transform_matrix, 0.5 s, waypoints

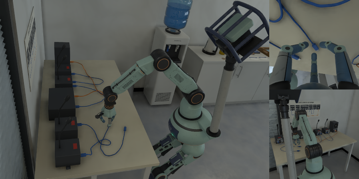R 500 -61 804, -6 -14 -99, -4 -99 14, 36, tips 0 -26 147, 22 13 147, -23 13 147. Base. Camera 833 1036 1821, -34 -77 -54, -94 31 14
matrix: 0.997 -0.041 -0.060 0.500 -0.049 -0.990 -0.136 -0.061 -0.053 0.138 -0.989 0.804; gripper: 0.036; thumb: 0.000 -0.026 0.147; index: 0.022 0.013 0.147; middle: -0.023 0.013 0.147
base: 0.000 0.000 0.000

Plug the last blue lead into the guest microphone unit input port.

matrix: 0.990 -0.128 -0.061 0.493 -0.135 -0.984 -0.116 -0.060 -0.045 0.123 -0.991 0.792; gripper: 0.037; thumb: 0.000 -0.026 0.146; middle: -0.023 0.014 0.147
